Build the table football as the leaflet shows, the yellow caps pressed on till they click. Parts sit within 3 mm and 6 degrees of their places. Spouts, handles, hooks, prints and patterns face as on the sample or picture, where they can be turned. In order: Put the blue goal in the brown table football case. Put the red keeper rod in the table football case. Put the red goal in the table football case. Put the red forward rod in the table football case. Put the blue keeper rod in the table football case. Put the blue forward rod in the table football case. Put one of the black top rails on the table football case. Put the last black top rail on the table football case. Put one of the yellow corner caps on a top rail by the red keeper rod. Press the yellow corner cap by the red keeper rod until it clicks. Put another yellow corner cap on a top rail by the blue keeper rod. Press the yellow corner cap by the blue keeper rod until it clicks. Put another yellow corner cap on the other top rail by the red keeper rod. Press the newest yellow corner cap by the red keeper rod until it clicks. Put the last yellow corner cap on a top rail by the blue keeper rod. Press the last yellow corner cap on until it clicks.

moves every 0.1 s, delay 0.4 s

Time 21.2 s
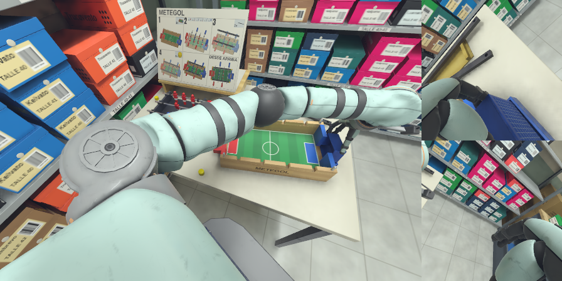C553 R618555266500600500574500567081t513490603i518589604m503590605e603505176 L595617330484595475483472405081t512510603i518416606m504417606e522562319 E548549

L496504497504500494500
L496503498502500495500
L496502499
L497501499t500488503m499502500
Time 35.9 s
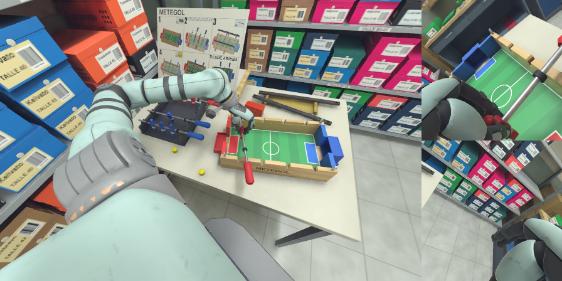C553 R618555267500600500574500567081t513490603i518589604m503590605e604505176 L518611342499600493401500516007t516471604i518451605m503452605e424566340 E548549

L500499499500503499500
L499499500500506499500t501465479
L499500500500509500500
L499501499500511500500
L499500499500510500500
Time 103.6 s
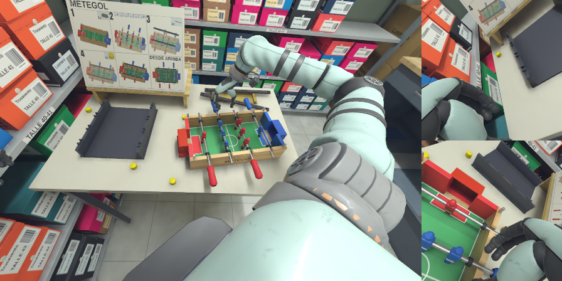C554 R520602367522597491403523511035t512516604i518564605m503564605e591555327 L383594290500600500533500405036t513485604i518436606m503436606e379572198 E460549

R507504515503518501500
R507503514502518501500
R507503514502518502500
R507504514503518502500
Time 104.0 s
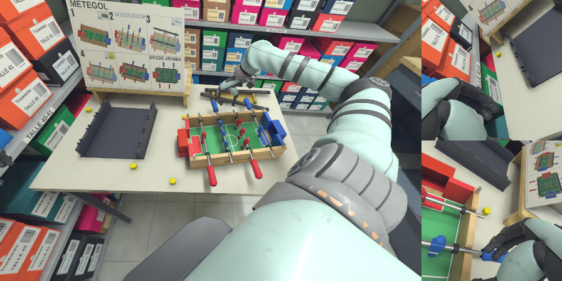C554 R523605375514598487411518541035t512516604i518564605m503564605e594554325 L383594290500600500533500406036t513485604i518436606m503436606e379572198 E460549

R507504514503518501500
R507503514503518501500
R506503514503518501500
R507504513503518501500e497508502
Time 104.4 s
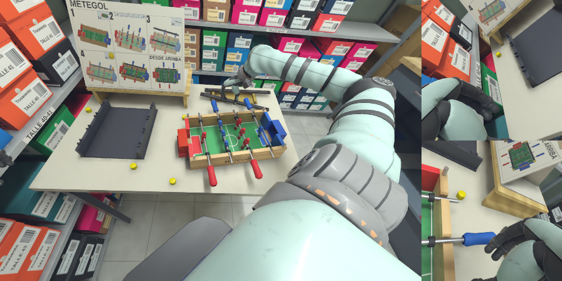C554 R526607382508599487426515565035t512516604i518564605m503564605e595553324 L383594290500600500533500405036t513485604i518436606m503436606e379572198 E460549

R507503513503518501500
R507503514503518500500
R506503514503518500500
R506503514503518500500
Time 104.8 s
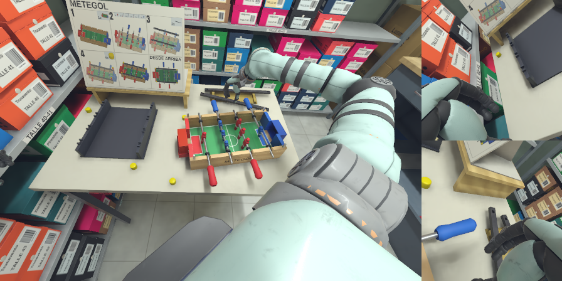C554 R529610389503599489447511584035t512516604i518564605m503564605e595555324 L383594290500600500533500406036t513485604i518436606m503436606e379572198 E460549

R507504513503518500500
R506503513503518500500
R506503514503518499500
R506503514503518499500
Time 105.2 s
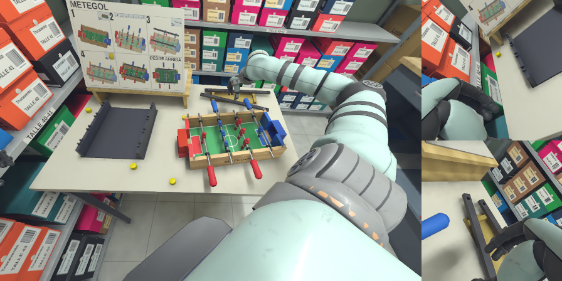C554 R532612396500600492472507596035t512516604i518564605m503564605e592557326 L383594291500600499533500406036t513485604i518436606m503436606e379572198 E460549

R507504513502518499500
R506505513502518499500
R505510512503516499500
R504516509503513499500
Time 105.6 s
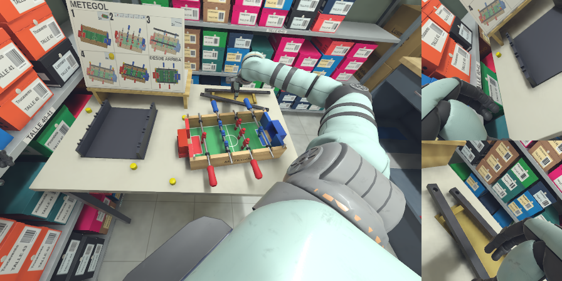C554 R534614402499600496497504600035t512516604i518564605m503564605e590560328 L383594291500600500533500406036t513485604i518436606m503436606e379572198 E460549

R503517505501507499500
R502514501500503499500
R500507499
R500500498501500500500
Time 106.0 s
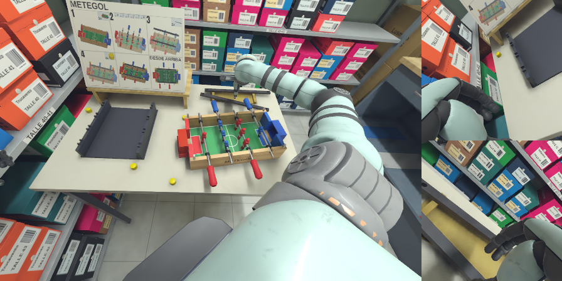C554 R537620409500600499525501597036t512516604i518564605m503564605e583567331 L383594290500600499533500406036t513485604i518436606m503436606e379572198 E460549

hold
hold
R501501500500498500500
R501504502500497500500
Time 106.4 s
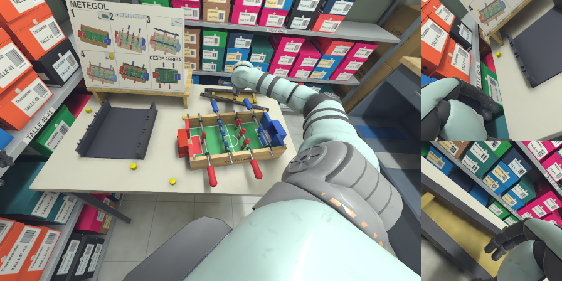C554 R537624409500600499527500596036t512516604i518564605m503564605e581570331 L383594290500600499533500406036t513485604i518436606m503436606e379572198 E460549

R501508502501497500500
R500511500t500503500i500498500m500498500
R500510499t500505500i500495500m500495500
R500506499
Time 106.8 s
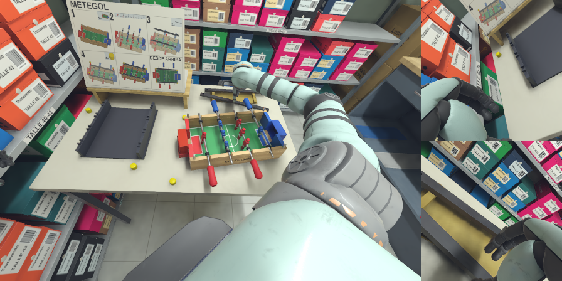C554 R538625410500600500525500597036t512516604i518564605m503564605e581571331 L383594290500600500533500406036t513485604i518436606m503436606e379572198 E460549

R501502499t500504500i500496500m500495500
Rt500503500i500496500m500496500
Rt500503500i500496500m500496500
Rt500503500i500496500m500495500
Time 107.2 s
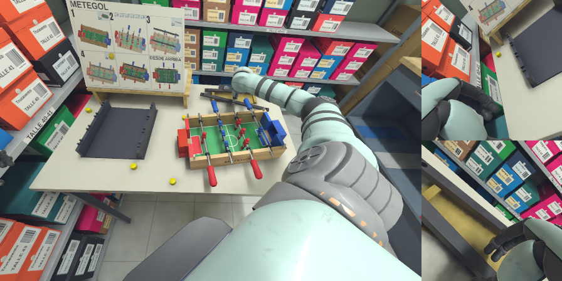C554 R538630411500600500523500597028t512520604i518560605m503560605e580573331 L383594290500600499533500405036t513485604i518436606m503436606e379572198 E460549

Rt500504500i500496500m500495500
Ri500496500m500495500
Rt500504500i500495500m500495500
Rt500499500i500495500m500501500
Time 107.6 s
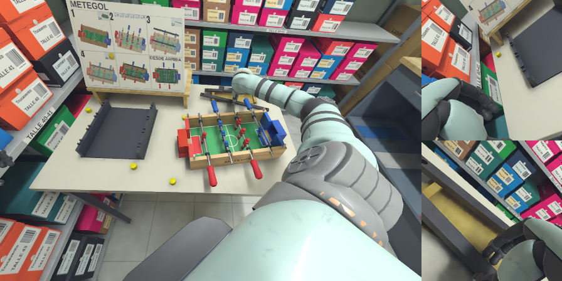C554 R538631411501600500523499597020t513523604i518555605m503555605e580573331 L383594290500600500533500406036t513485604i518436606m503436606e379572198 E460549

R500497498t500501500i500499500m500499500
R500492498t501504499m500498499
R500484499t501506499i500499499
R500471499t500504499i500498499m500498499
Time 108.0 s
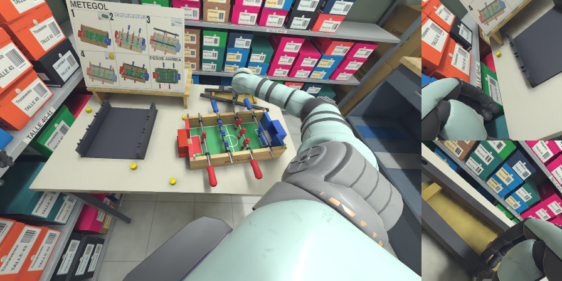C554 R538630411500600500523499597015t512524605i518551606m503552606e580573331 L383594290500600500533500406036t513485604i518436606m503436606e379572198 E460549

R500460499m500499500
R500453498t500503500i500497500m500496500
R499449497499499500500t500502501i500497501
R497449491499497500500t500502501i500497501m500496501
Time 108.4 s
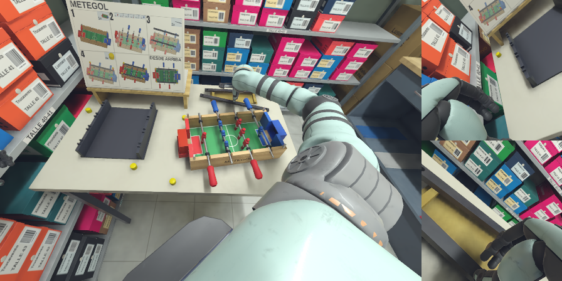C554 R538624410500600501523499597009t513528604i518550605m503550605e582570331 L383594290500600499533500406036t513485604i518436606m503436606e379572198 E460549

R494453484500496500500t500503500i500495500m500495500
R490466473500493499500t500505500i500495500
R487480462499489499500t500505500
R485495456499487499500t500504500
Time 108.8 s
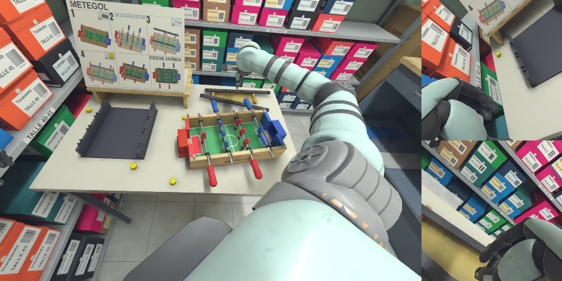C554 R537603409500600500521500598004t513530605i518547606m503546605e585559331 L383594290500600499533500406036t513485604i518436606m503436606e379572198 E460549

R483506453499486498500t500503499i499496499m500498500
R483511453499486498500t500503499
R484513456499487499500
R487519466499491500500i500497499
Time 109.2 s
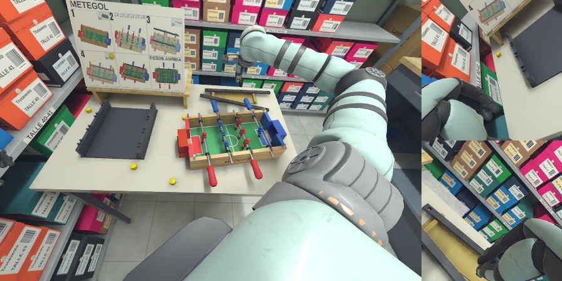C554 R532593394502600501506499600000t513534605i518543606m503542605e591549327 L383594290500600499533500406036t513485604i518436606m503436606e379572198 E460549

R492524478499494500500
R496521489
R500515495500499500500
R501507498500499500500
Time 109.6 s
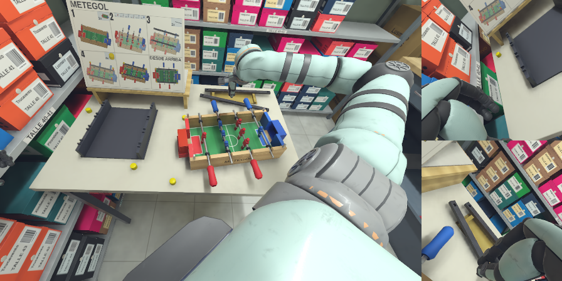C554 R525600377505600501488499599000t513534605i518543606m503541605e595546325 L383594291500600500533500406036t513485604i518436606m503436606e379572199 E460549

R500501498
hold
R500498499
hold
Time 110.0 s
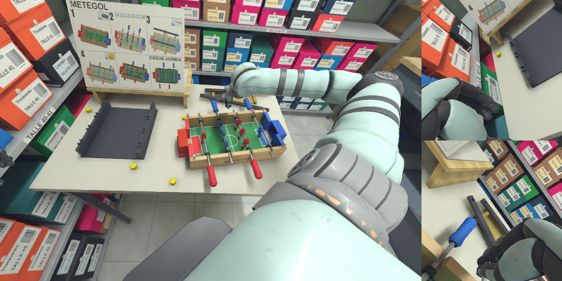C554 R524607374505600501485500599000t513534605i518542606m503541605e595550324 L383594291500600499533500405036t513485604i518436606m503436606e379572198 E460549

hold
hold
hold
hold
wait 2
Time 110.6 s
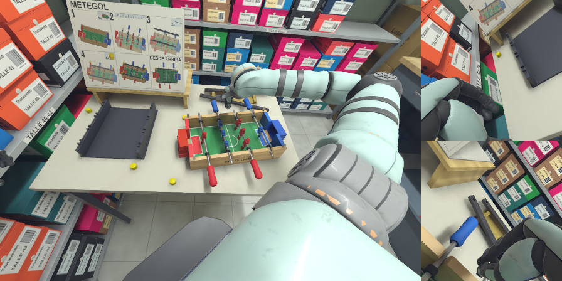C554 R524608374505600501485500599000t513534605i518542606m503541605e595551324 L383594291500600500533500406036t513485604i518436606m503436606e379572199 E460549

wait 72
R504499506500502501500t500502500i500499500m500501500
R507500515500504501500t500494500i500507501m500509501
R511502526500507502500t500485500i501516501m500515501
R516503537500510503500t500482500i500519501m500517500
R519504543500512503500i500516498m500514499
R519505545501513503500m500509499
R519509544501512503500m500505500
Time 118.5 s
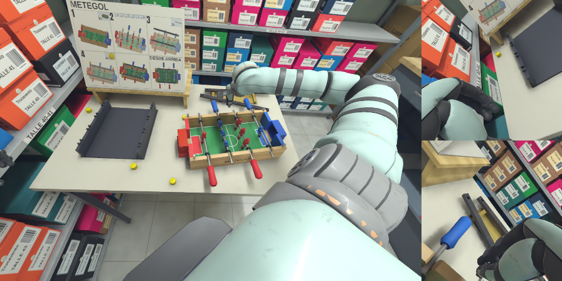C554 R526608379503600500489500599001t512532605i518545606m503546606e595551325 L383594291500600500533500406036t513485604i518436606m503436606e379572199 E460549

R517515540501511503500
R512524528502508502500
R507529516502505501500
R504524507
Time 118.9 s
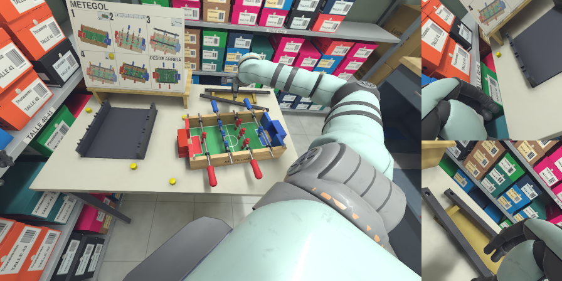C554 R534611398498600499507501600034t512516605i518563605m503562605e591558327 L383594291500600500533500406036t513485604i518436606m503436606e379572198 E460549

R502516501
R500507499
hold
hold
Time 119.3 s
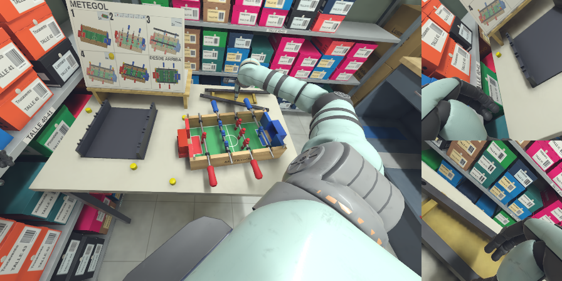C554 R538622410495600500518501598036t512515605i518564605m503563605e585568329 L383594290500600499533500406036t513485604i518436606m503436606e379572198 E460549

hold
R501505498
R501512498500500501500t500505500i500498501m500497500
R500513499t500508500i500496501m500495500
R500511499i500495500m500495500
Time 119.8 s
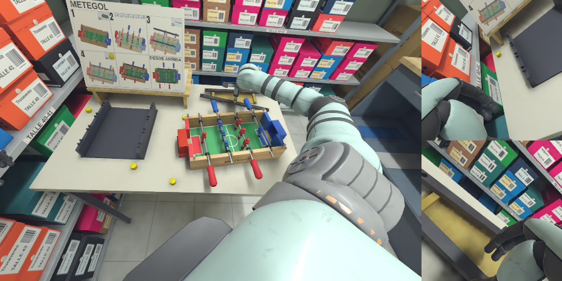C554 R538626410495600501518500598036t512515605i518564605m503563605e584571329 L383594290500600500533500406036t513485604i518436606m503436606e379572198 E460549

R500505498t500506500i500493500m500495500
Rt500505500i500493500m500495500
Rt500506500i500494500m500494500
Rt500506500i500493500m500494500
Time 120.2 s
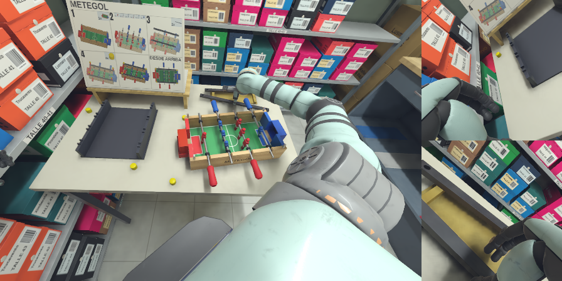C554 R538630410494600501518500598030t512519605i518562606m503561605e583573329 L383594290500600500533500406036t513485604i518436606m503436606e379572198 E460549

Rt500501499i500498499m500497499
Rt501505498i499496499m500499499
Ri499497499
hold
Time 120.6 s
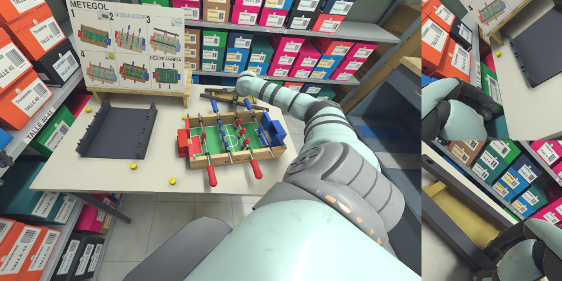C554 R539632410495600501518500598017t512526605i518554606m503555606e583574328 L383594290500600500533500406036t513485604i518436606m503436606e379572198 E460549

R500497499
R500491499
R500482499
R501471499
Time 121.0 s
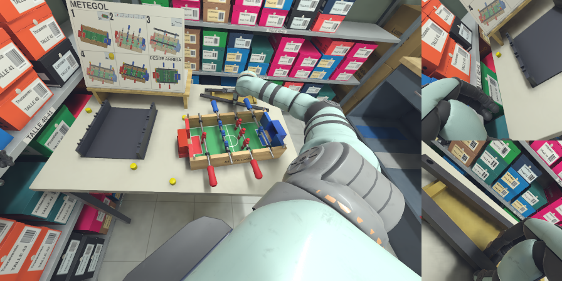C554 R538632410495600501518500598015t513526605i518553606m503554605e583574328 L383594290500600499533500406036t513485604i518436606m503436606e379572198 E460549

R500461499
R500452498
R499448496
R497449491500498499500
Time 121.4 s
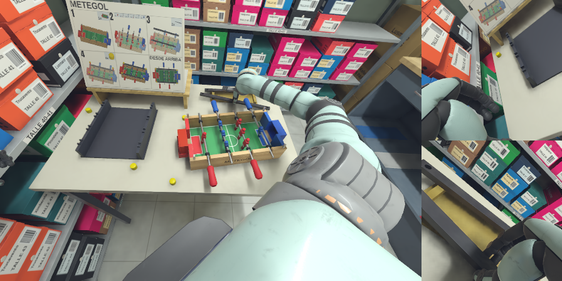C554 R539627410495600501518500598015t513526605i518554606m503554605e584570329 L383594290500600499533500406036t513485604i518436606m503436606e379572198 E460549

R494454484500495499500t500504499
R490465472500492499500
R487478462499490498500
R484493456499488498500
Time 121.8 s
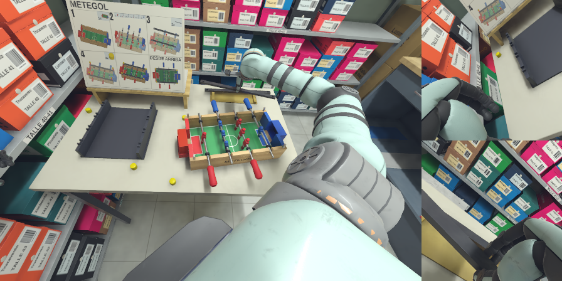C554 R538607409495600501517500598015t513526605i518554606m503554605e588559329 L383594290500600499533500406036t513485604i518436606m503436606e379572198 E460549

R482505453499487498500
R482510453499487499500
R484512456499487499500
R488518466499490499500
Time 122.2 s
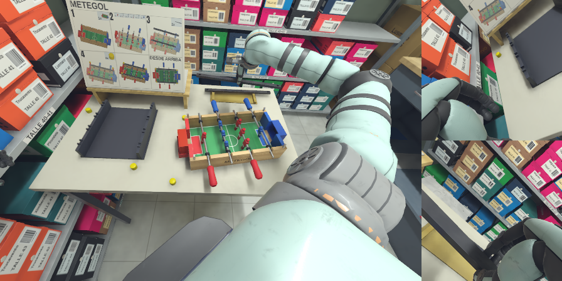C554 R533594396497600501505499600015t513526605i518553606m503554605e594547325 L383594290500600499533500406036t513485604i518436606m503436606e379572198 E460549

R492523478500494499500
R497521488500497500500
R500515495
R500507498
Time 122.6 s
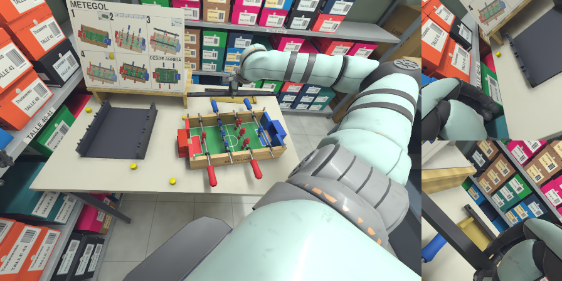C554 R526600377500600501485499599015t512526605i518553606m503554605e597543322 L383594291500600499533500406036t513485604i518436606m503436606e379572199 E460549

hold
hold
R501501498499499501500
R502505499499499502500
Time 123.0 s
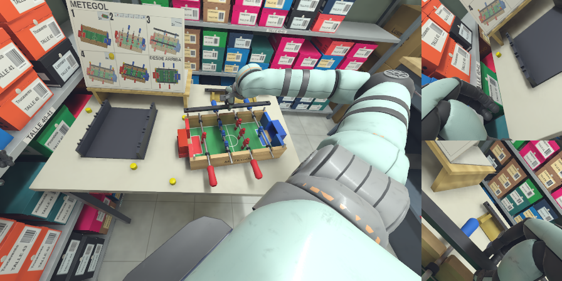C554 R524608373500600500481500598015t512526605i518553606m503554605e597549322 L383594291500600499533500405036t513485604i518436606m503436606e379572198 E460549

R502506499
R501505499
hold
hold
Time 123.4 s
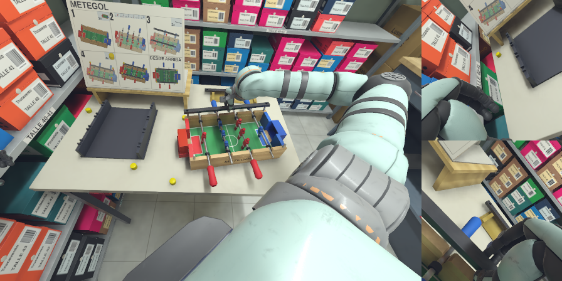C554 R524609373500600500481500598015t512526605i518553606m503554605e597549322 L383594291500600500533500406036t513485604i518436606m503436606e379572199 E460549

R500498498
hold
hold
R500502499
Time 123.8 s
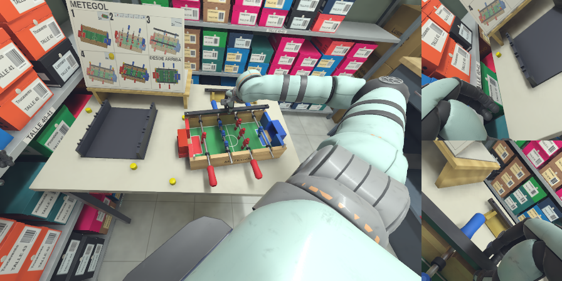C554 R525612373499600499481500598015t512526605i518553606m503554605e598551322 L383594291500600499533500406036t513485604i518436606m503436606e379572198 E460549

R500506498
R500507498
R500507499
R500504499
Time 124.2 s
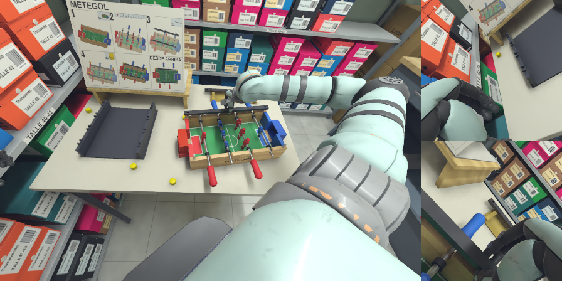C554 R524612373499600499481500598015t512526605i518553606m503554605e598552322 L383594291500600499533500406036t513485604i518436606m503436606e379572198 E460549

hold
hold
Rt500502500i500498500m500499500
Rt500499500i500499500m500499500
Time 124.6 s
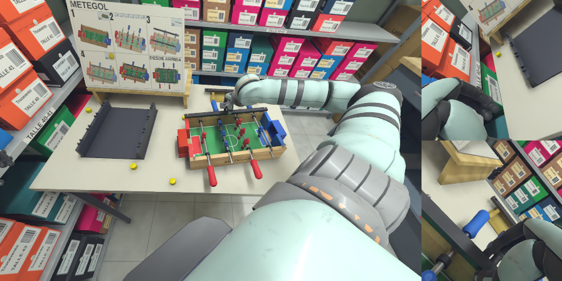C554 R524616373499600499481500598015t512526605i518553606m503554605e597555322 L383594291500600499533500406036t513485604i518436606m503436606e379572198 E460549

Ri500501500m500501500
Rt500499500i500502500m500502500
Rt500498500i500503500m500503500
Rt500497500i500503500m500504500
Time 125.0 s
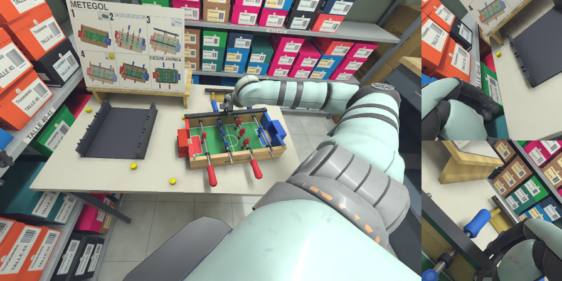C554 R524616373499600499481500598016t512525605i518554606m503554606e597555322 L383594291500600500533500406036t513485604i518436606m503436606e379572199 E460549

Ri500503500m500501500
Ri500501500
Ri500500499
Ri500499499
Rt501496500i500504500m500504500
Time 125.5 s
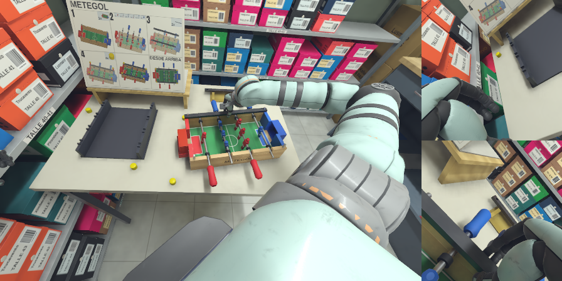C554 R524616373499600499481500598023t512522605i518558606m503557605e597555322 L383594291500600500533500406036t513485604i518436606m503436606e379572199 E460549

R501497499i500504500
R501493499t500496500
R500488498
R501482501t500497500i500503500m500503500
R503476506
R506480515500501500500
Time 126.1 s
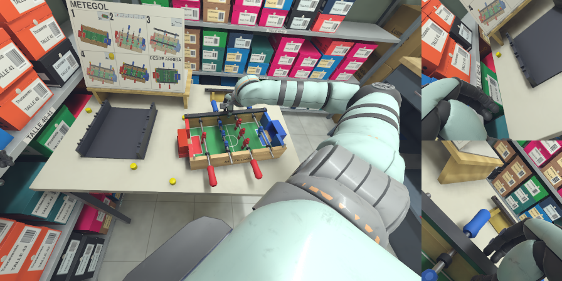C554 R524615373499600499481500598029t513519605i518560606m503560605e597555322 L383594291500600499533500406036t513485604i518436606m503436606e379572199 E460549

R511492528501503499500
R514501539501503500500
R516506544500503500500
R517508545501504499500
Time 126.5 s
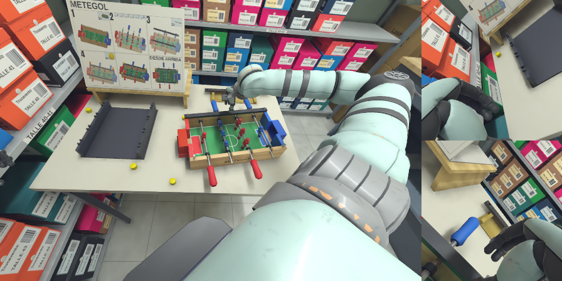C554 R526607377499600499481500598035t513516605i518563606m503563606e597547322 L383594291500600500533500406036t513485604i518436606m503436606e379572199 E460549

R516508545501504499500
R516507545501504499500
R517507545501504500500
R517508545501504500500
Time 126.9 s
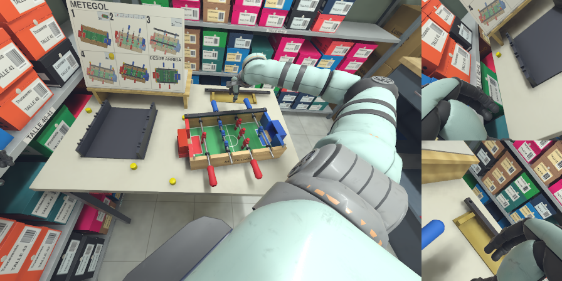C554 R532609393499600499486501599035t513516605i518563606m503563606e595553324 L383594291500600500533500406036t513485604i518436606m503436606e379572199 E460549

R516508546502504499500
R514512540502503499500
R511518529501503499500
R506519517
